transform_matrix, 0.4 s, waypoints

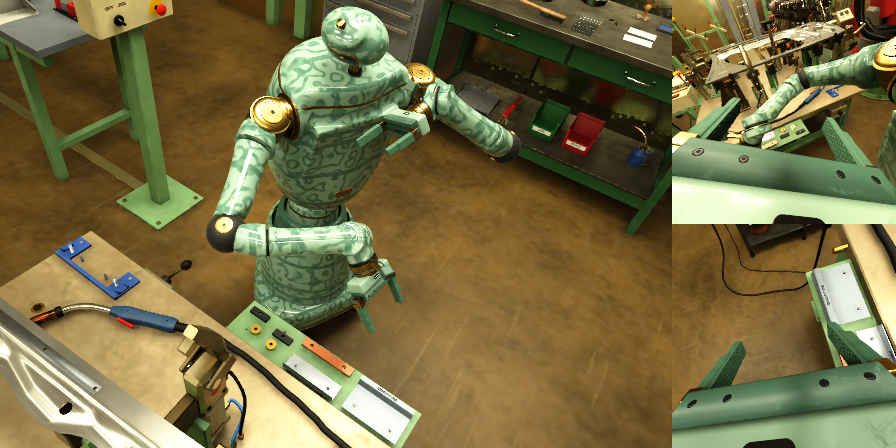R 591 -163 813, 57 19 -80, 33 -94 1, 110. L 354 -85 1128, 10 -95 -29, -91 3 -41, 110. Base. Camera 1084 -747 1824, -56 44 -70, 53 84 11
right matrix: 0.751 0.327 0.573 0.591 0.265 -0.945 0.192 -0.163 0.605 0.008 -0.797 0.813; gripper: 0.110
left matrix: -0.394 -0.913 0.102 0.354 -0.310 0.028 -0.950 -0.085 0.865 -0.406 -0.294 1.128; gripper: 0.110
base: 0.000 0.000 0.000

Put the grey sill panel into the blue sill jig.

right matrix: 0.751 0.327 0.573 0.591 0.265 -0.945 0.192 -0.163 0.605 0.008 -0.796 0.813
left matrix: -0.395 -0.913 0.102 0.354 -0.310 0.028 -0.950 -0.085 0.865 -0.407 -0.294 1.128
base: 0.040 0.003 -0.034
